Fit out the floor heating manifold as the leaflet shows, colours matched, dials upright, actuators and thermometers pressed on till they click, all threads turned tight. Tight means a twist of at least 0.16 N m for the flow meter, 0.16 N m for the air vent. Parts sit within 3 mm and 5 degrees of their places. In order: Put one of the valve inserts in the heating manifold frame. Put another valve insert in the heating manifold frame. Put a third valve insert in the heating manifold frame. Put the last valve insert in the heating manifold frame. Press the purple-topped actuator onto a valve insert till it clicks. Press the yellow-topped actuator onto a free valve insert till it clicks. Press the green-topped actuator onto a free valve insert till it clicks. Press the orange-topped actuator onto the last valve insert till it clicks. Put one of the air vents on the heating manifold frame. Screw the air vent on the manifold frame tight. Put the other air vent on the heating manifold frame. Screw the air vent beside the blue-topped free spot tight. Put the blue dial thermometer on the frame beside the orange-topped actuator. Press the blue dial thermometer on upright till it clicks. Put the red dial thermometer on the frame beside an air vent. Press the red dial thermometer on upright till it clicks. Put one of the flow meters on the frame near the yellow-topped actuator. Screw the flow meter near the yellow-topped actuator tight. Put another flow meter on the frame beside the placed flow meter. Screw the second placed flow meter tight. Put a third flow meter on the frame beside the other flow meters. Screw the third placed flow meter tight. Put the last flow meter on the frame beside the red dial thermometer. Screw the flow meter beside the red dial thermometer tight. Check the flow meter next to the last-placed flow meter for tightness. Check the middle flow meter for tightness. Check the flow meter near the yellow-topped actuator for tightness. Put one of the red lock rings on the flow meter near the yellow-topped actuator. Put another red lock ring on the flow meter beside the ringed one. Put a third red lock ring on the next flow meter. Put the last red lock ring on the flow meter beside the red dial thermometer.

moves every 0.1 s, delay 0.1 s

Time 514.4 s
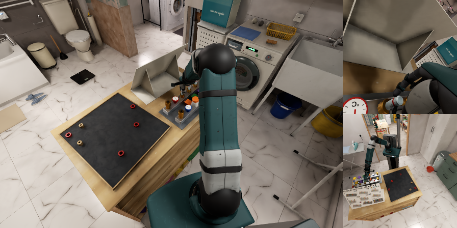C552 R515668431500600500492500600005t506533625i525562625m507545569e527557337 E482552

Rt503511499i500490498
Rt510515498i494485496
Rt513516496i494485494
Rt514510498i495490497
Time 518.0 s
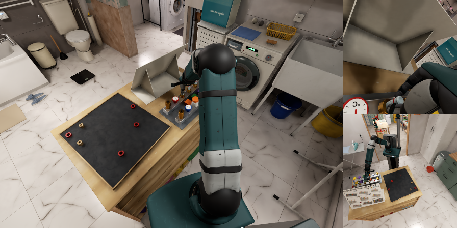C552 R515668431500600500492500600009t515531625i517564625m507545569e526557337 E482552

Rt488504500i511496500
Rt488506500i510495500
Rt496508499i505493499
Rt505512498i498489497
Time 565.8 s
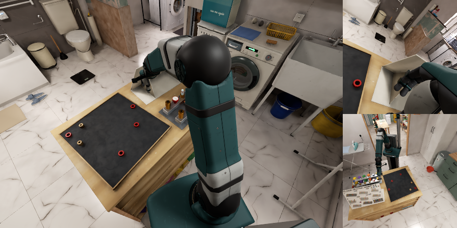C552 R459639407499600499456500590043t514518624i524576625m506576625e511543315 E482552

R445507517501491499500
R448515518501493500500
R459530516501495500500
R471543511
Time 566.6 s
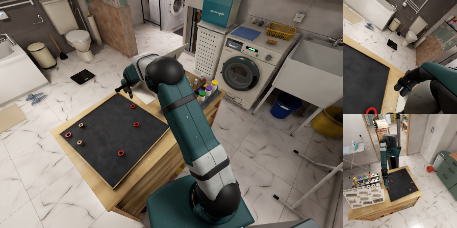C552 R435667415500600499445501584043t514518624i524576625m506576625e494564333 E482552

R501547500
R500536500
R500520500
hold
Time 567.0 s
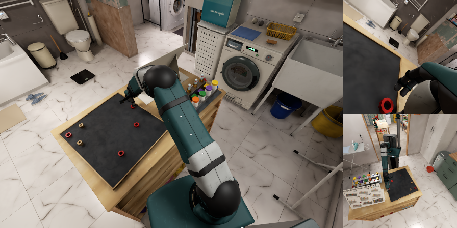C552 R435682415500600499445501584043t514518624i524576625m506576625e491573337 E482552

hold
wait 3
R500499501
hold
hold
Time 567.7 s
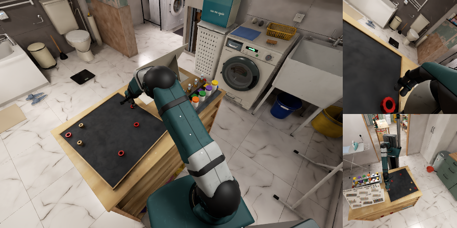C552 R435682416500600500445500584043t514518624i524576625m506576625e491573337 E482552

hold
R500506500
R500513500
R500516500
R500514500
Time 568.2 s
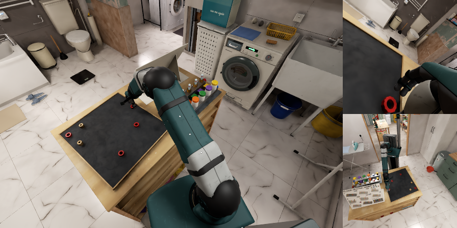C552 R435686416500600500445501584043t514518624i524576625m506576625e490575338 E482552

R500508500
hold
hold
R501500499
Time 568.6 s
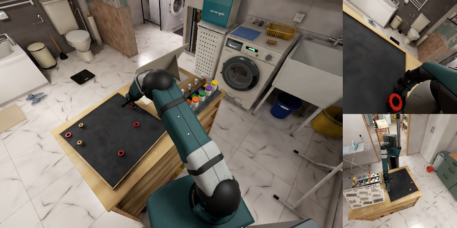C552 R435688416500600500445500584043t514518624i524576625m506576625e490577339 E482552

hold
hold
Rt501504500i500496500m500495500
hold
hold
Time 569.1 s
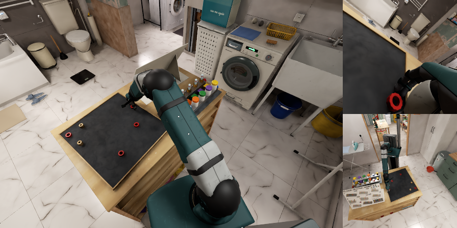C552 R435688416500600500445500584037t515520624i524573625m506573625e490576339 E482552

Rt500503500i500496500m500495500
Rt500503500
Ri500496500m500495500
Rt500503500i500496500m500495500
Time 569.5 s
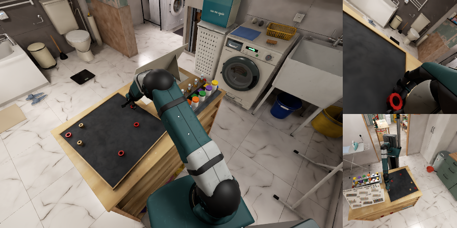C552 R435688416500600500445500584030t515524624i524569625m506568625e490576339 E482552

Rt500503500m500495500
Ri500497500m500495500
Rt500498500i500496500m500501500
hold
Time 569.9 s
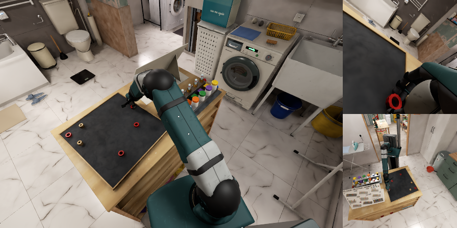C552 R435688416500600500445500584026t515524624i524566625m506564626e490576339 E482552

Rt500501500i500501500m500499499
Rt501508499i499499500m500495499
Rt501511498i499498499m500494498
R500498500t500508499i499498500m500496499
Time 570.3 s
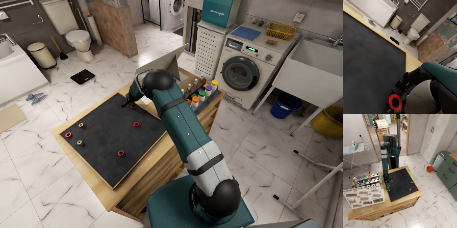C552 R435688416500600500445500584024t515525624i524565625m506564625e490576339 E482552

R500485500t500508498i500497499m500495498
R500469500t500509498m500494498
R500454500t500510498i499496499
R500445500i499496499m500493498
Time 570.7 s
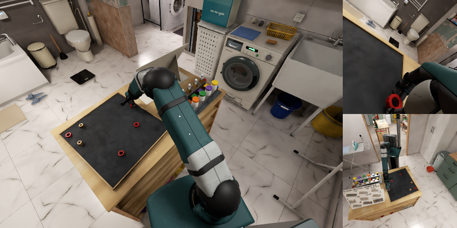C552 R435677416500600500445500584024t515526624i524565625m506564625e492570336 E482552

R500442500t500511498i499495499
R501441500t500512498
R505442498500500500500t500513497m500492497
R511444496500501500500
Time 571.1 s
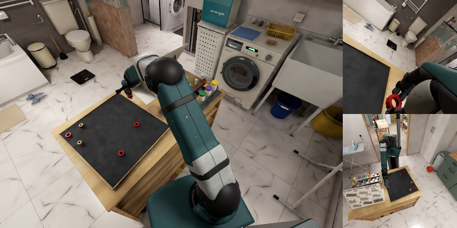C552 R435656416500600500445500584023t515526624i524564625m507564625e497558329 E482552

R524453490500502500500t500514497
R537463485500504500500t500515496i499494498m499491496
R548475482499506500500
R553484482499507500500
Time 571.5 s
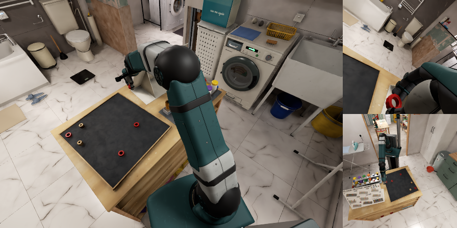C552 R449637410499600501450499587023t515526624i524564625m506563625e507546318 E482552

R556492484499508499500
R558495487499508499500
R559497490499509499500
R560497494500510500500
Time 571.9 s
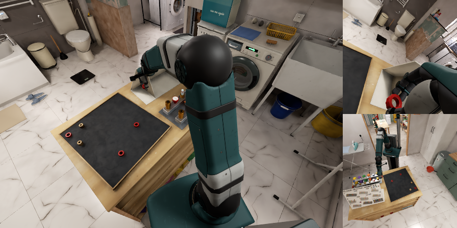C552 R472634404500600500460500592023t515526624i524564625m506563625e517538309 E482552

R561498498500512500500
R562498503499512500500
R562497509499512499500
R561497515500512499500
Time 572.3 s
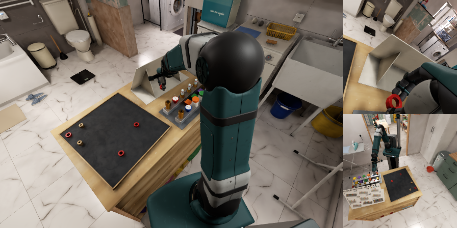C552 R496633405500600500476500597023t515526624i524564625m506563625e524535305 E482552

R559498521500512499500
R557498526500512500500
R555498531500511500500
R552497536500510500500
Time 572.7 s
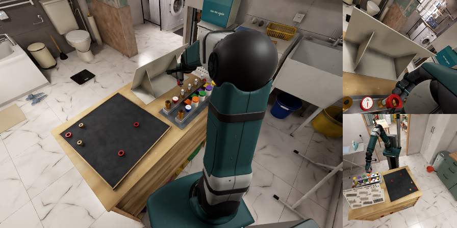C552 R515632413500600500491500600023t515526624i524564625m506563625e529537309 E482552

R548498541500509499500
R544498545501508500500
R539498548501506500500
R536497549501505499500
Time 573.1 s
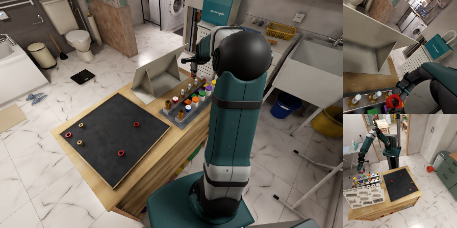C552 R532631430500600500503500600023t515526624i524564625m506563625e534544322 E482552

R532499551501504499500
R529501553501504500500
R525506555501503500500
R521512554501502500500
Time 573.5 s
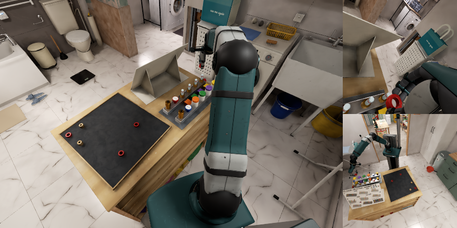C552 R544630451500600499509501600023t515526624i524564625m506563625e538559339 E482552

R517525547501502500500
R514538538
R508550524
R503555511
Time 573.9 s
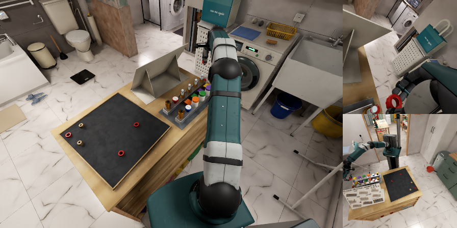C552 R550641469500600499511501599023t515526624i524564625m506563625e541582353 E482552

R500549503
R500537500
R500520500
hold
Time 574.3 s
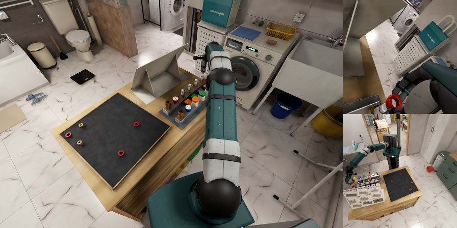C552 R551659470500600500511500599023t515526624i524564625m506563625e541588355 E482552

hold
hold
hold
R500500501
R500501501
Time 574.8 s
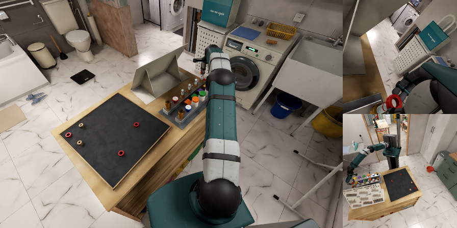C552 R550660470500600500511500599023t515526624i524564625m506563625e541588356 E482552

R500503501
R500505501
R500506500
R500506500
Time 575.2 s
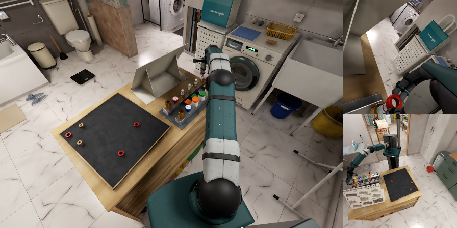C552 R550661471500600500511500599023t515526624i524564625m506563625e541589356 E482552

R500506500
R500506500
R500506500
R501506500
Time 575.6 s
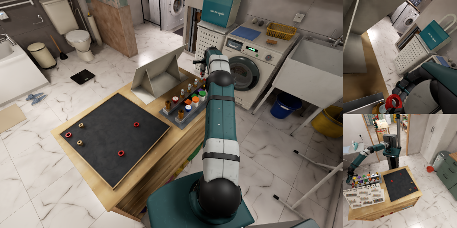C552 R550664471500600500511500599023t515526624i524564625m506563625e541590356 E482552

R501507500t499516496i500496499m500492497
R500506500
R500506500
R500507500
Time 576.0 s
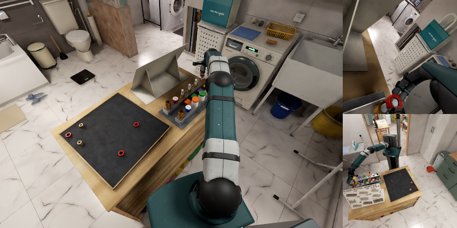C552 R551666471500600500511500599023t514526624i524564625m506564625e541591357 E482552

R501506500
R501506500t501514496
R501506500t501510498i499498500m500493498
R501506500
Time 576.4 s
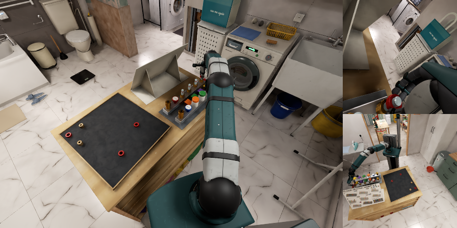C552 R551669471500600500511500599023t514526624i524564625m506564625e541593357 E482552

R500506500
R500506500t500511497m499493497
R500506500
R500506500
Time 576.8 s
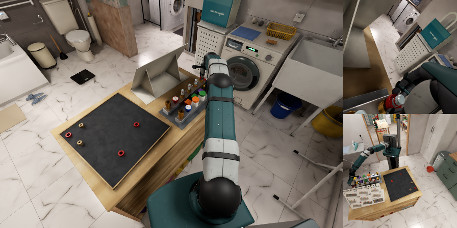C552 R551671471500600500511500599023t515526624i524565625m506564626e541594357 E482552

R500506500
hold
R501501500500500500500
R500501500t500512497i500496498m500493497
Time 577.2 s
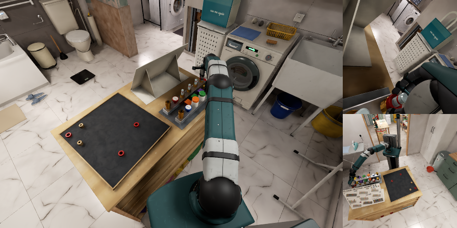C552 R551673471500600500511500599023t515526624i524565625m506563625e541595358 E482552

Rt500511498i500497499
Rt500508498m500495498
Rt500502500i500500501m500499500
Rt500499500i500502500m500501500
Rt500497500i499504500m500503500
Rt500495500i499507500m500506500
Rt500490500i500510500m500513500
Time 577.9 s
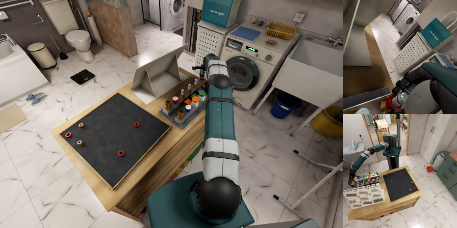C552 R551673471500600500511500599030t515522624i524568625m506567625e541595358 E482552

Rt500495500m500510500
Ri500504500m500506500
hold
hold
R500497500
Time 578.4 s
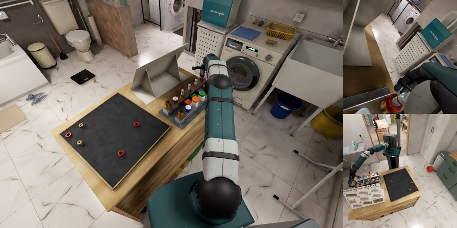C552 R551673471500600500511500599043t515517624i524576625m506576625e541595358 E482552

R499484500
R496471498
R485464491500498500500
R472465483500496500500
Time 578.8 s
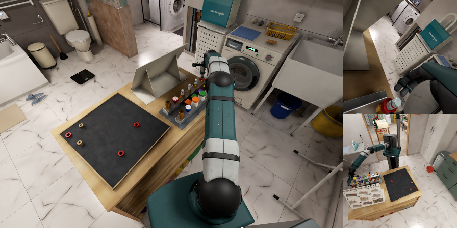C552 R548664469500600500510500599043t515517624i524576625m506576625e540587355 E482552

R461476476500494500500
R455488472499494500500
R453499470499493500500
R453504469499493500500
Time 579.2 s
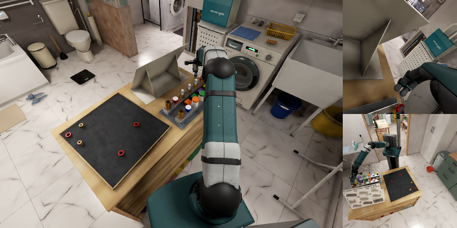C552 R529658457500600501500499600043t515517624i524576625m506576625e533570348 E482552

R453508468499493500500
R452509468499492500500
R453510467500492500500
R453510466500492500500
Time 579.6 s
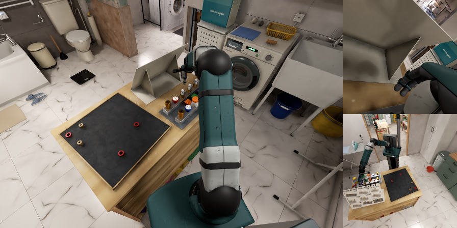C552 R511661443500600501489499599043t515517624i524576625m506576625e526562341 E482552

R453509465499492500500
R453509465499492500500
R454510465499492500500
R456510464500491500500
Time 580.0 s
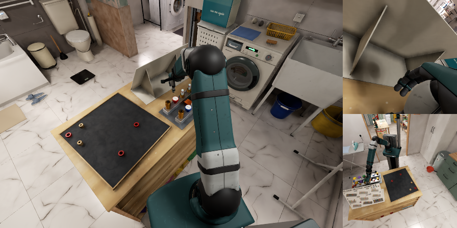C552 R495665430500600500479500598043t515517624i524576625m506576625e519556336 E482552

R456510462500491500500
R456509462500491500500
R457509461499491500500
R457509461499490500500
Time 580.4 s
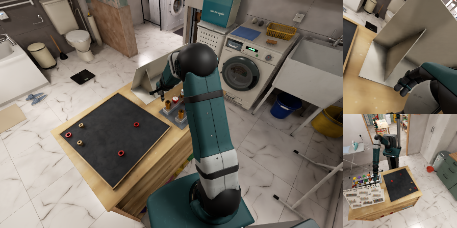C552 R476669412500600500464500593043t515517624i524576625m506576625e512553330 E482552

R458510460500490500500
R458510459500490500500
R459510458499490500500
R460511458499489500500
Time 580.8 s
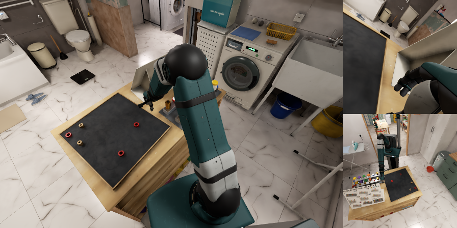C552 R462673398500600500453500588043t515517624i524576625m506576625e505551325 E482552

R461514458500489500500
R464517461500490501500
R473519469500493501500
R482518479499495500500
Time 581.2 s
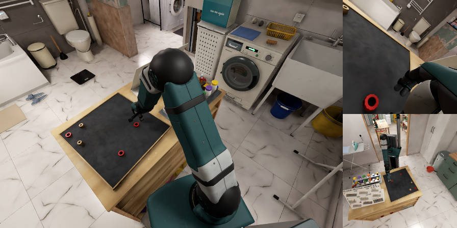C552 R448680382500600501440500580043t515517624i524576625m506576625e498553323 E482552

R490511489
R495503496500499500500
hold
hold
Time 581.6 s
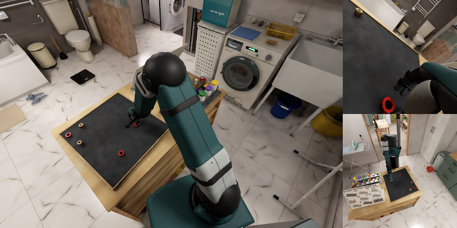C552 R447682380500600500439500579043t515517624i524576625m506576625e495554323 E482552

R500500500
hold
R500504500
R500511500
R500515501
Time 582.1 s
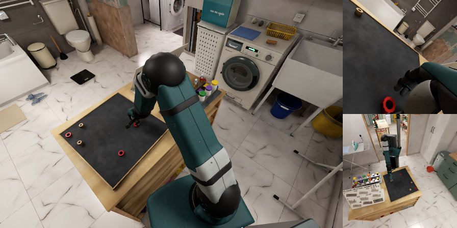C552 R447684380500600500439500579043t515517624i524576625m506576625e494556324 E482552

R500515501
R500511500
hold
hold
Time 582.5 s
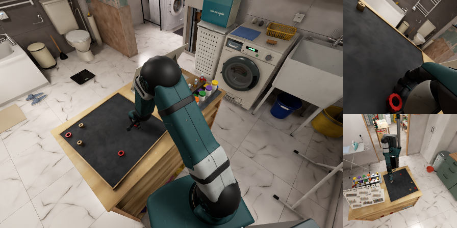C552 R446688380500600500439500579043t515517624i524576625m506576625e493558326 E482552

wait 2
Rt500506500i500495500m500495500
hold
Rt500506500i500495500m500495500
Rt500505500i500495500m500495500
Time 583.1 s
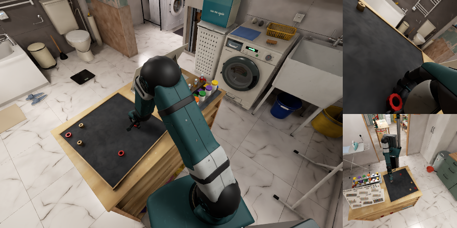C552 R446688380500600500439500579034t515522624i524571625m506572625e493558326 E482552

Ri500495500m500495500
Rt500504500i500495500m500495500
Rt500504500i500494500m500495500
Rt500505500i500494500m500495500
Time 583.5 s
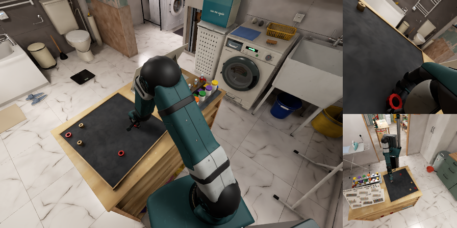C552 R446688380500600500439500579026t515525625i524565626m506566626e493558326 E482552

Rt500502500i500499500m500499500
Rt501509498i499497499m500498499
Rt501515496i499495498m500495497
Rt502517495i499493497m500493497
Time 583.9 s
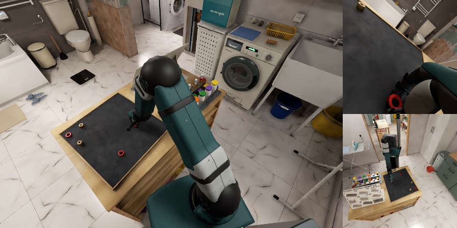C552 R446688380500600500439500579023t515526624i524565626m506565625e493558326 E482552

R501498501
R503486503500501500500t501516495i499490497m500491497
R507474508500502500500t501516496
R517468520500505500500
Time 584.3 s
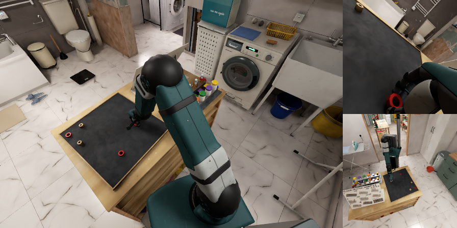C552 R448683382500600500440500580023t515527624i524564625m506565625e496555324 E482552

R527470531500508500500
R534476539500510500500
R537482541500511500500
R540486542500511500500
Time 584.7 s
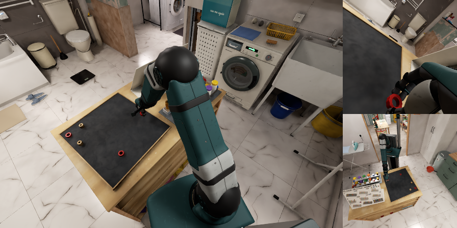C552 R460673396500600500451500587023t515526624i524564625m506564625e504551325 E482552

R541488541500511500500
R543489540500510500500
R544490540500510500500
R545490539501510500500
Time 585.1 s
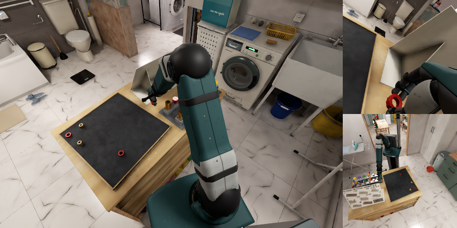C552 R478668414500600500467500594023t514526624i524564625m506564625e511552329 E482552

R546490538501510500500t503517495i498492498
R546490536500509500500
R547490536500509500500
R546490535500509500500
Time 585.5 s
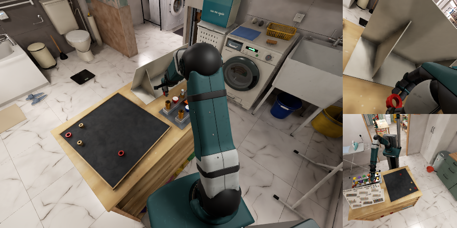C552 R494664428500600500478500598023t516527624i524564625m506565625e518555334 E482552

R547490534500509500500
R548489532501508500500
R549490531501508500500
R549491531501508500500
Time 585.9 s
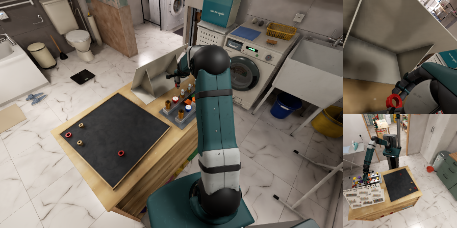C552 R514659443500600500492500600023t516527624i524564625m506565625e526559340 E482552

R550492530500508500500
R551494529500508500500
R549497527501508500500
R539504520501506500500
